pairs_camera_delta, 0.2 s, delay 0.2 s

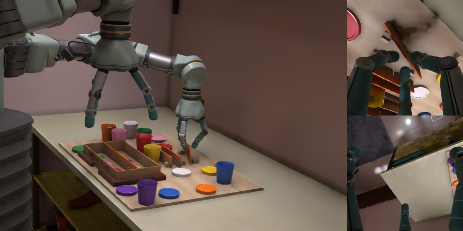R -123 -7 1155, -6 97 25, 42 -20 88, 142, tips 0 -82 147, 71 41 147, -71 41 147. L 46 91 1832, -5 97 25, 99 3 10, 22, tips 0 19 146, 17 -10 147, -16 -10 146. Base. Camera 598, 6 -97 -25

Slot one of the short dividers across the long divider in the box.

R: position x=+0 y=+0 z=+0 rotation rx=+0.0 ry=+0.0 rz=-0.1 | L: position x=+0 y=+15 z=+4 rotation rx=+0.2 ry=-0.5 rz=-0.1 grip=+1 thumb thumb_x=+0 thumb_y=+0 thumb_z=+0 index index_x=+0 index_y=+0 index_z=-1 middle middle_x=+0 middle_y=+0 middle_z=+0 | base forward=+0 left=+0 turn_left=+0.0
